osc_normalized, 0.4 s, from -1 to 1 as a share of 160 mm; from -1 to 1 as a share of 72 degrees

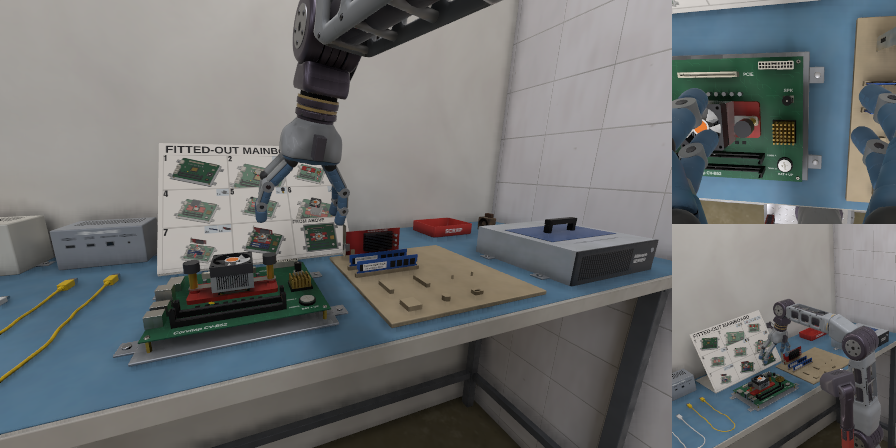R 745 73 139, 30 11 -95, 1 -99 -11, 114, tips 19 -65 147, 18 65 147, -18 65 147, -18 -65 147. Base. Head -19 12. Camera 305 160 214, 92 -32 -22, -32 -95 0

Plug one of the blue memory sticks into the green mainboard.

[0.097, -0.482, -0.068, -0.018, -0.186, -0.013, -1.00, 0.000, -0.078, -0.029, 0.000, 0.080, -0.029, 0.000, 0.089, -0.029, 0.000, -0.079, -0.029, 0.000, 0.000, 0.000, 0.000, 0.000]
